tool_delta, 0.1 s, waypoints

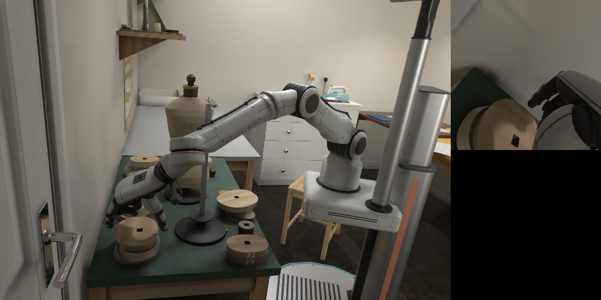R -212 525 831, -3 95 31, -100 -2 -5, 91, tips 21 -11 176, 22 142 178, 9 62 105, -14 57 94, -30 55 85. Base. Camera 608, 3 32 95, 100 -8 0

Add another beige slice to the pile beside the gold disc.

R504501513500500499474t500514500i500486500m500500500r500500500l500500500 B500500500
